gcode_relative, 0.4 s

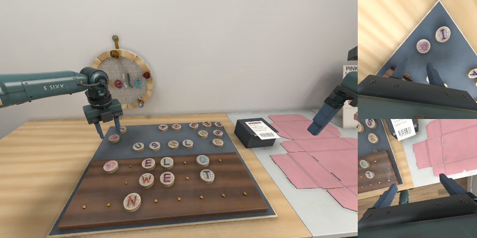R 352 -382 229, 14 -1 -99, -1 -100 1, 110. L 576 223 79, 6 4 -100, 52 -85 -1, 49. Base. Camera 119 -6 414, 85 -6 -53, -7 -100 0

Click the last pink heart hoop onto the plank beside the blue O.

T2 G91 G1 X32.5 Y9.2 Z-9.7 A-2.3 B3.7 C-5.2 S49.4
